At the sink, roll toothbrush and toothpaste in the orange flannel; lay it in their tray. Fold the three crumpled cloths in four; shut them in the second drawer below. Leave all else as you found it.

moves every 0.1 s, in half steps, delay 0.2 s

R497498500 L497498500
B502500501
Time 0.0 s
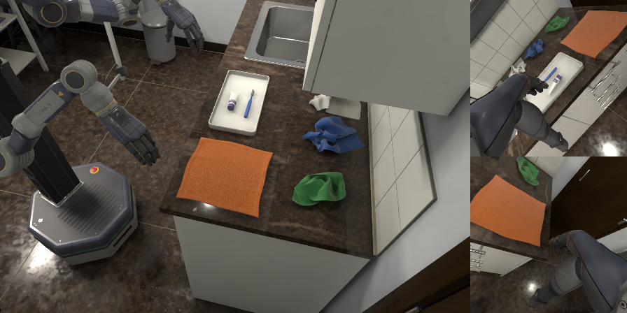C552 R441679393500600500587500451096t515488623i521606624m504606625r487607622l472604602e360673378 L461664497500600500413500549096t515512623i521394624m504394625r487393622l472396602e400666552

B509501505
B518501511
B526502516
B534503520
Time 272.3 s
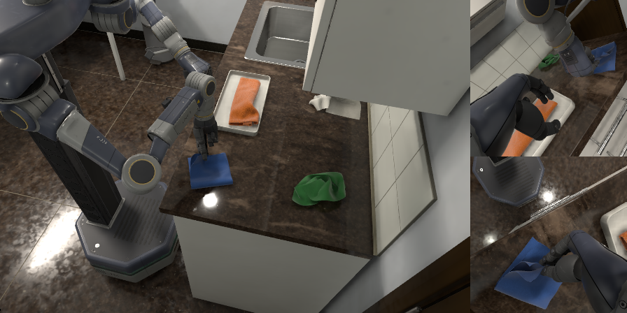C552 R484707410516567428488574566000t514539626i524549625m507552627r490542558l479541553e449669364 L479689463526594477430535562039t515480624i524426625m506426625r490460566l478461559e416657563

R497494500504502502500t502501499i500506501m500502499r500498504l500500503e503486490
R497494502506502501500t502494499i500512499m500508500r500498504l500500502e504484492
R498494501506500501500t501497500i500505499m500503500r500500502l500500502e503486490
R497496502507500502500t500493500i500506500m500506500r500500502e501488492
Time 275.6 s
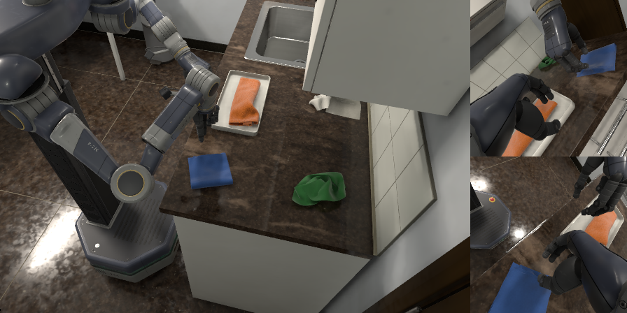C552 R482694421501594466495535594029t515525624i524569625m506569625r490540566l478539560e447667356 L479689463526594477430535562039t515480624i524426625m506426625r490460566l478461559e416657563

Le479576466
Le480574460
Le483574455
Le484572449
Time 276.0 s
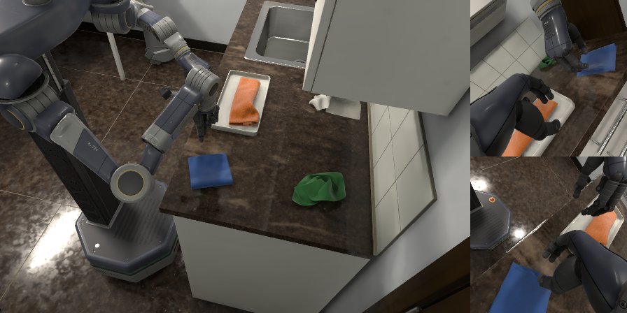C552 R482694421502594466495535594029t515525624i524569625m506569625r490540566l478539560e447667356 L479689463526594477430535562039t515480624i524426625m506426625r490460566l478461559e412672558

Le485568444
Le487564437
Le489562433
Le491558429
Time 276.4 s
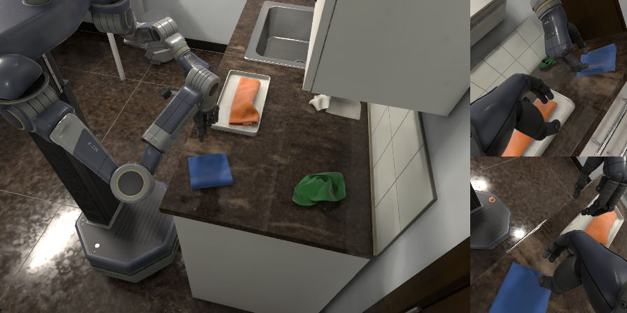C552 R482694421502594466495534594029t515525624i524569625m506569625r490540566l478539560e447667356 L479689463526594477430535562039t515480624i524426625m506426625r490460566l478461559e407688547

Le492552423
Le494548419
Le497542417
Le498536416
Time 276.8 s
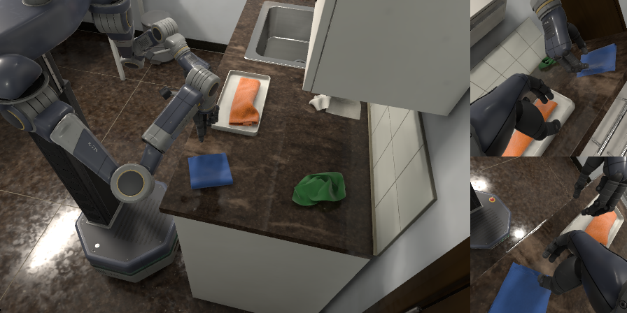C552 R482694421502594466495534594029t515525624i524569625m506569625r490540566l478539560e447667356 L479689463526594477430535562039t515480624i524426625m506426625r490460566l478461559e404700531

Le500530414
Le503524412
Le505518411
Le505512418
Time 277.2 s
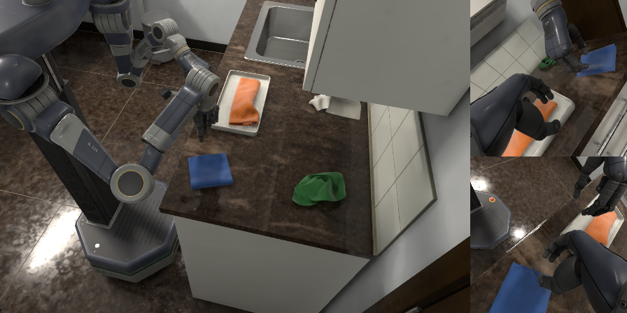C552 R482694421502594466495534594029t515525624i524569625m506569625r490540566l478539560e447667356 L479689463526594477430535562039t515480624i524426625m506426625r490460566l478461559e403709512

Le504506436
Le504502462
Le502500483
Le501500494
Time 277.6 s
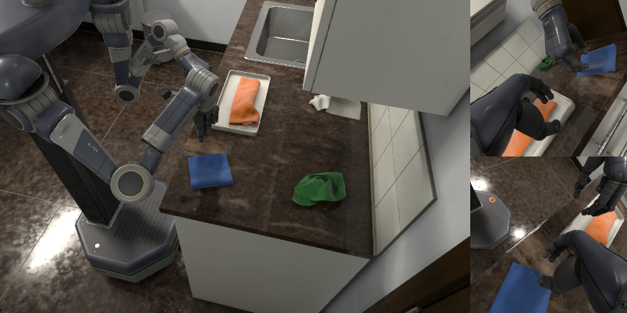C552 R482694421502594466495534594029t515525624i524569625m506569625r490540566l478539560e447667356 L479689463526594477430535562039t515480624i524426625m506426625r490460566l478461559e404712494

hold
L497500500e502500499
Le502500499
hold
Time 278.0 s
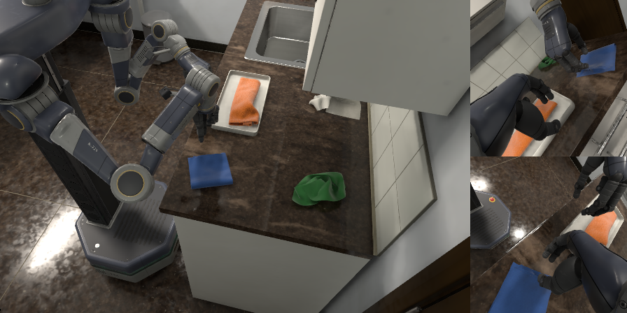C552 R482694421502594466495534594029t515525624i524569625m506569625r490540566l478539560e447667356 L479689463526594477430535562039t515480624i524426625m506426625r490460566l478461559e404712492

hold
hold
hold
L497502502495500494500e473496468
L495506506487500487500
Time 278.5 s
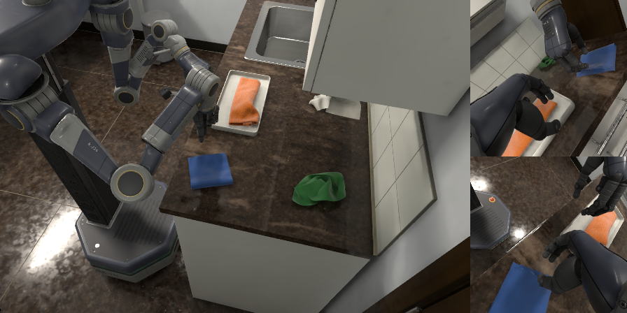C552 R482694421502594466495534594029t515525624i524569625m506569625r490540566l478539560e447667356 L479689463526594477430535562039t515480624i524426625m506426625r490460566l478461559e404712491

L489516508483500481500
L485524514479498476500
L485522514479498476500
L490520513479498476500
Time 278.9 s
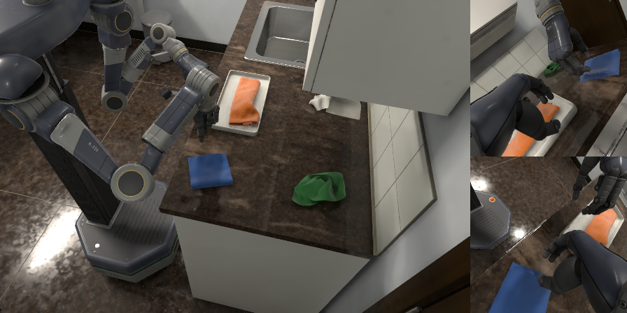C552 R482694421501594466495534594029t515525624i524569625m506569625r490540566l478539560e447667356 L478691463535588468434548558039t515480624i524426625m506426625r490460566l478461559e396709479

L491522512480496477500
L490524510483496478500
L487524510487498483500
L485524507490498487500
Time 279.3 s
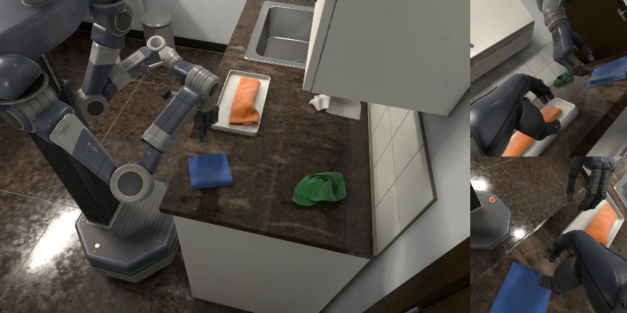C552 R482694421501594466495534594029t515525624i524569625m506569625r490540566l478539560e447667356 L477695465551574456443567548039t515480624i524426625m506426625r490460566l478461559e383699459

L479526506494496492500
L472528503496496495500
L462532504499496498500e490470464
L455538504499494498500
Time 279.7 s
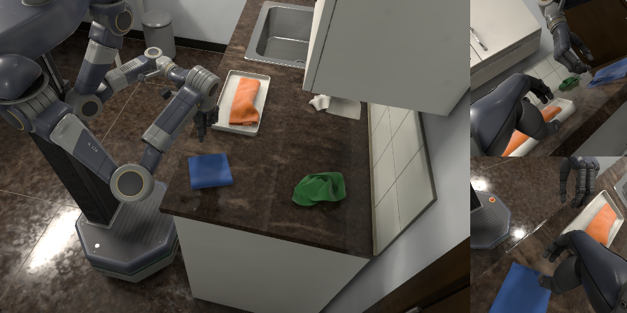C552 R482694421502594466495534594029t515525624i524569625m506569625r490540566l478539560e447667356 L474699466558566452449575542039t515480624i524426625m506426625r490460566l478461559e381693451

L454542502499492498500
L456546501499492498500
L464550500500494500500
L475554497500494500500
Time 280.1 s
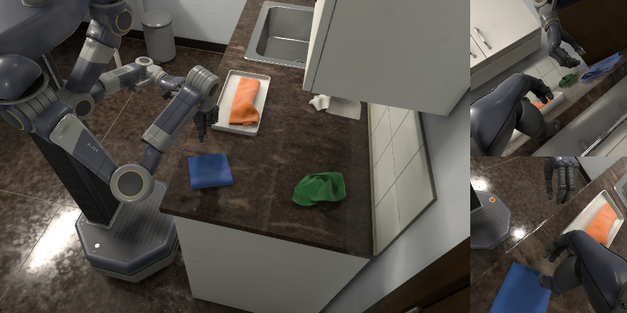C552 R482694421502594466495534594029t515525624i524569625m506569625r490540566l478539560e447667356 L464709467562564455448577538039t515480624i524426625m506426625r490460566l478461559e378686443

L487560493500492500500e506492488
L494566489501490502500e512496489
L499574486502490503500e511500494
L499582483502492503500e513506500
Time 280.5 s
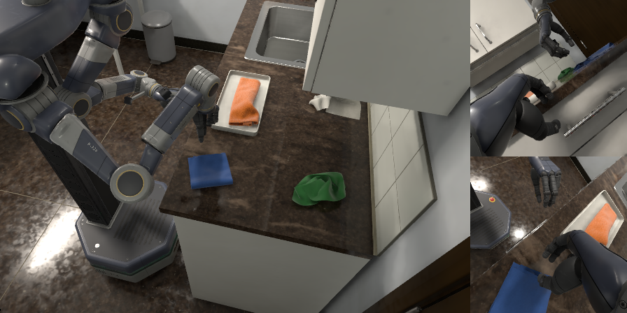C552 R482694421502594466495534594029t515525624i524569625m506569625r490540566l478539560e447667356 L460722466565564459446577534039t515480624i524426625m506426625r490460566l478461559e378682440

L499586483502492503500e515512503
L501584484501492504500
L501578484500492503500
L502572486i500499500
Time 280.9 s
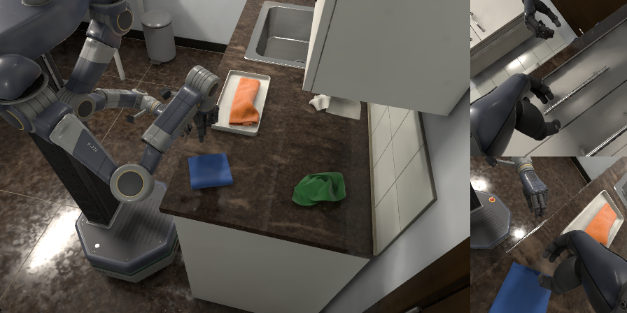C552 R482694421502594466495534594029t515525624i524569625m506569625r490540566l478539560e447667356 L460738463566566463443575532039t515480624i524426625m506426625r490460566l478461559e381683440

L503564488501498502500t501496500i500501500m500502500r500500499
L503558488t500499500i500502500r500499500
L505554486t500497500i500501500r500500499
L506550488t500500501i500502500m500501500r500500501
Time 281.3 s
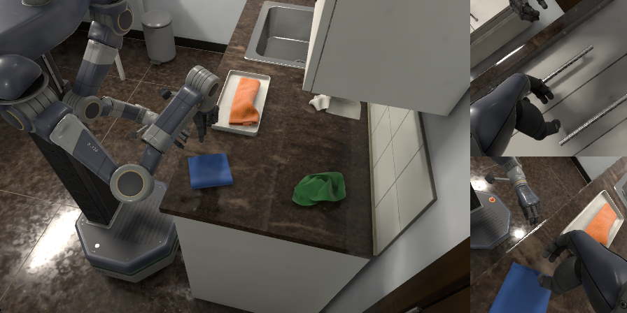C552 R482694421502594466495534594029t515525624i524569625m506569625r490540566l478539560e447667356 L461756459566567466440575529037t515478624i524426625m506427625r490460566l478461559e384688443

L504538492t500498500i500501500m500501500r500501500
L502526493t501493499i500503500m500504499r500500498l501499499
L500512497t500501500i500501500m500501500r499500500l501500500
Lt500502500m500499500r500500501
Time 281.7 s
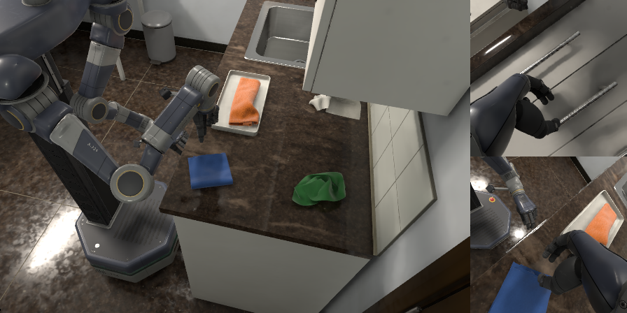C552 R482694421502594466495534594029t515525624i524569625m506569625r490540566l478539560e447667356 L463766456566567466440574530034t515477624i524428625m506429625r490460566l478461559e387693447

Lr500500501l500500501
hold
L500502500i500499500
L508512497t500496500i500501500m500502500
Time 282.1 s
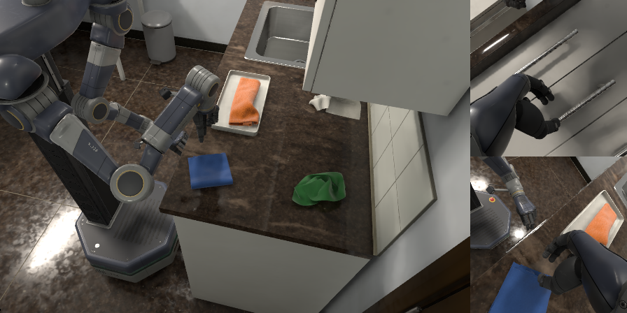C552 R482694421502594466495534594029t515525624i524569625m506569625r490540566l478539560e447667356 L463767456566567466440574530034t515477624i524429625m506428625r490460566l479461559e387694447

L515524493t500498500i500502500
L520530490t500497500i500501500
L521530489t500501500i500501500m500501500
L520526490t500497500m500501500
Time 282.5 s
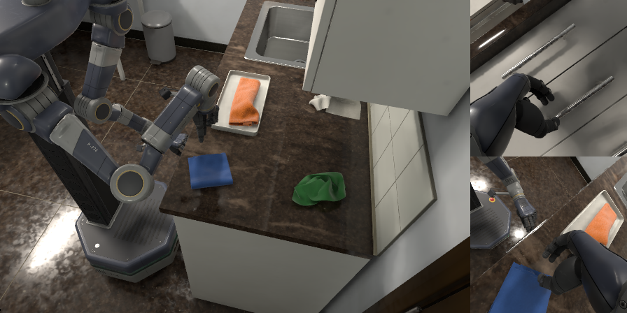C552 R482694421502594466495534594029t515525624i524569625m506569625r490540566l478539560e447667356 L465771455566567466440574530030t515475624i524430625m506430625r490460566l479461560e389695449

L518522491t500501500i500501500
L517518492t500496500m500502500
L515516493t500501500i500501500m500501500
L511512494t500497500m500501500
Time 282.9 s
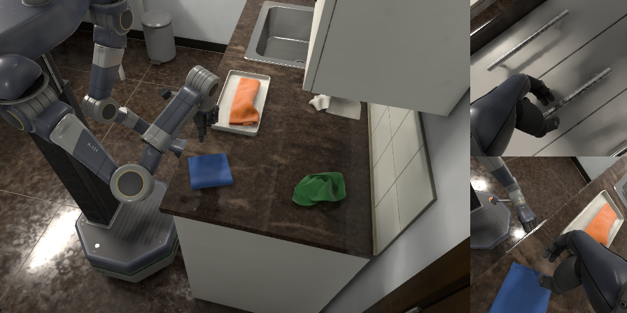C552 R482694421502594466495534594029t515525624i524569625m506569625r490540566l478539560e447667356 L470776453566567466440574530028t515474624i524431625m506431625r490460566l479461560e393699452

L506506495t500502500
L503502498
Lm500499500
hold
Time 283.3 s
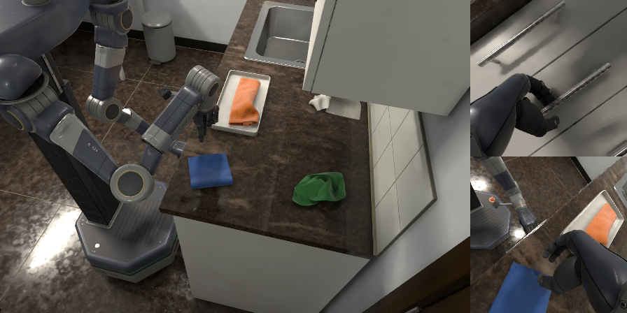C552 R482694421502594466495534594029t515525624i524569625m506569625r490540566l478539560e447667356 L472779451566567466440574530026t515473624i523432625m506432625r490460566l479461560e395700454

hold
Lt500496500i500504500m500504500
hold
Lt500496500m500505500
Lt500496500i500504500m500505500
Lm500505500
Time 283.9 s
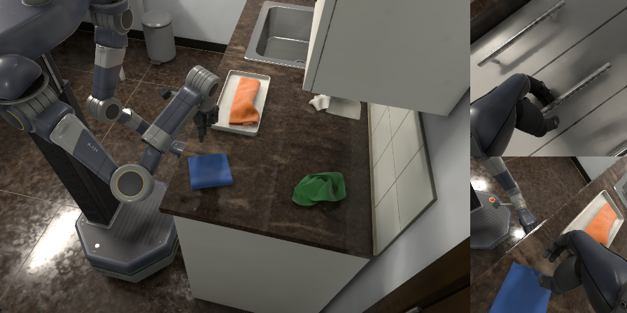C552 R482694421502594466495534594029t515525624i524569625m506569625r490540566l478539560e447667356 L473779451566567466440574530023t515472624i524434625m506434625r490460566l479461560e395701454

Lt500497500i500504500m500505500
Lt500496500i500504500m500505500
Li500504500m500505500
Lt499496500i500504500m500505500
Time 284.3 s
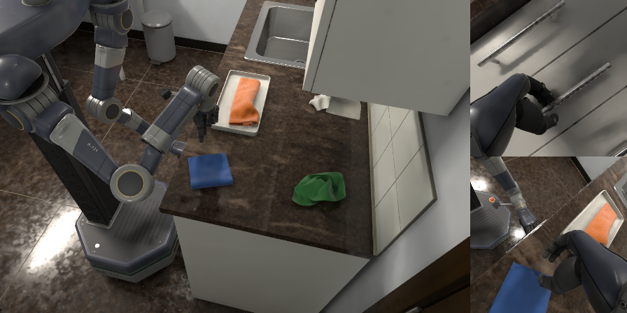C552 R482694421502594466495534594029t515525624i524569625m506569625r490540566l478539560e447667356 L473779451566567466440574530014t516468624i524438625m506440625r490460566l479461560e395700454

Lt499496500i500501500m500505500
Lt500496500i500499500m500505500
Lt500496500
Lt500496500
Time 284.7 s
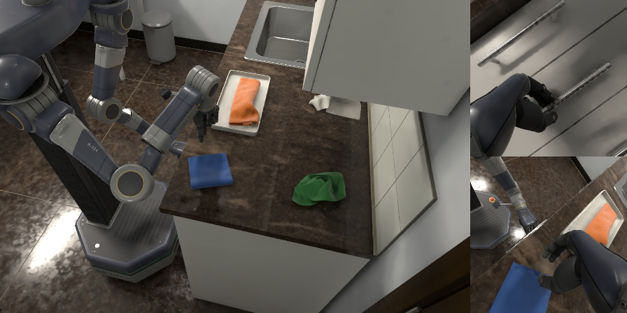C552 R482694421502594466495534594029t515525624i524569625m506569625r490540566l478539560e447667356 L473779451566567466440574530005t515464624i524441626m506446625r490460566l479461560e395700454

Lt500499500i500501500
Lt502484493i499509497m499508495r500500499l500500499
Lt504469483i497517493m498515490r500500497l501500497
Lt506460474i496521490m498520486
Lt505463476m498518488r500500497l501499497
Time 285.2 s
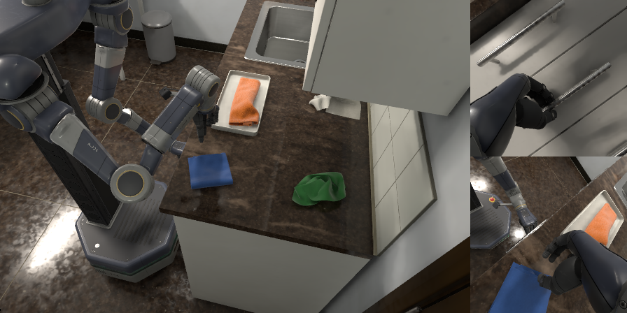C552 R482694421502594466495534594029t515525624i524569625m506569625r490540566l478539560e447667356 L473779451566567466440574530000t515460624i524442625m506450625r490460566l479461559e395701454

Lt504465478r500500497l501500497
Lm498515490l500500498
Lr500500497l500500498
Lm498515490l500500498
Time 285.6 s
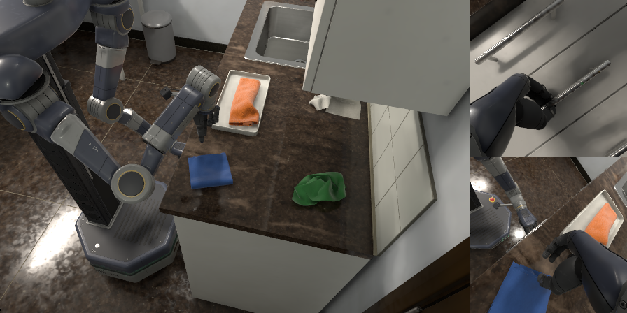C552 R482694421501594466495534594029t515525624i524569625m506569625r490540566l478539560e447667356 L473780451566567467439574530000t517455622i522445624m506454622r490460562l479460556e395701455

Lr500499497l500499498
Lt503466479l500499498
hold
Lm498515489r500499499l500499499
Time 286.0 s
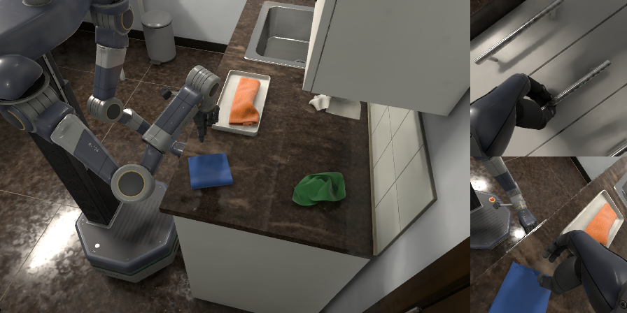C552 R482694421501594466495534594029t515525624i524569625m506569625r490540566l478539560e447667356 L473780451566567467440574530000t517455622i522445624m506455622r490460558l479460553e395701455

hold
L493492500
L490494500t502466479m498516489r499499499l500499499
L487494503
L481496505
L475496504
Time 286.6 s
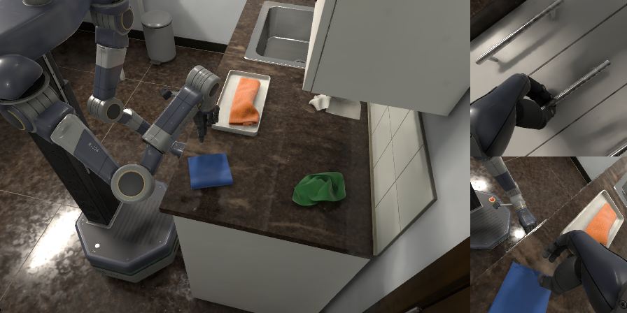C552 R482694421501594466495534594029t515525624i524569625m506569625r490540566l478539560e447667356 L473780451566567467440574530000t517455622i522445624m506455622r490458557l478458551e395701455

L469496506t501468481i497520491m498518487r500499499
L462494506
L459494506
L461494505t501468480i494517492m498514490
